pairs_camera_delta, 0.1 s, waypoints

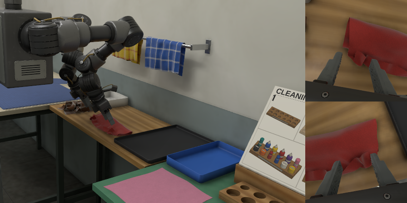R -198 82 1617, 33 78 53, 52 33 -79, 52. L -319 23 1784, 40 80 45, 52 20 -83, 50. Base. Camera 598, 5 -96 -27

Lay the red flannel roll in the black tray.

R: position x=+1 y=-14 z=+12 rotation rx=-1.0 ry=+6.3 rz=+7.1 grip=+6 | L: position x=-9 y=-16 z=+16 rotation rx=-1.7 ry=-4.1 rz=+0.9 grip=+5 | base forward=+1 left=+0 turn_left=+0.0
